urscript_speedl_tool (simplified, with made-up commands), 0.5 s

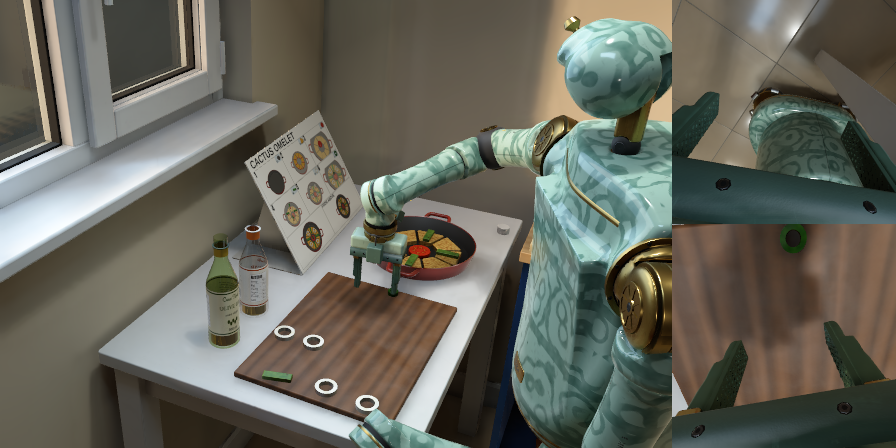R 118 822 1309, 0 100 1, 96 0 -28, 70. L 93 953 764, 0 100 0, 4 0 100, 110. Base. Camera 1662, 2 46 89, 100 -4 0

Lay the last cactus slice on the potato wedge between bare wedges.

right: speedl(in_tool([-0.224, -0.095, 0.007, 0.01, 0.00, -0.10]), a=5)
right: rq_move(94)
left: speedl(in_tool([0.000, 0.000, 0.000, 0.00, 0.00, 0.00]), a=5)
left: rq_move(0)
set_base([0.000, 0.000, 0.000])
